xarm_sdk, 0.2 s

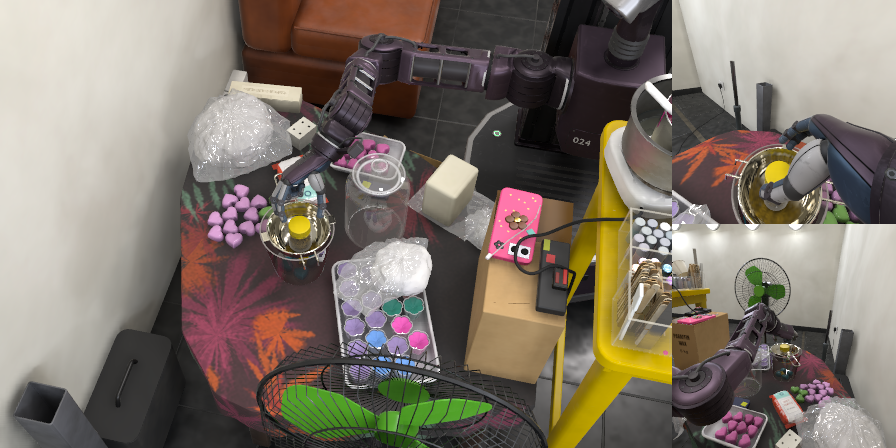R 482 -542 558, 56 15 -81, 38 -92 10, 55, tips 13 5 105, 20 73 105, 5 73 105, -8 34 53, -18 34 49. Camera 1277 -303 1719, -56 -12 -82, -22 98 0
arm.set_servo_cartesian([481.7, -541.5, 558.1, 173.2, -35.1, 26.2])
arm.set_gripper_position(581)
arm.move_thumb(12.9, 5.1, 104.7)
arm.move_index(20.3, 72.8, 105.3)
arm.move_middle(5.0, 72.8, 105.1)
arm.move_ring(-8.0, 34.2, 53.5)
arm.move_little(-18.3, 33.6, 49.0)

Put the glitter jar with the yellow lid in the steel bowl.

arm.set_servo_cartesian([476.4, -527.1, 598.7, 168.3, -34.8, 29.1])
arm.set_gripper_position(586)
arm.move_thumb(13.0, 5.2, 104.7)
arm.move_index(20.3, 72.7, 105.4)
arm.move_middle(5.4, 73.6, 105.0)
arm.move_ring(-8.0, 34.2, 55.5)
arm.move_little(-17.3, 32.6, 50.0)
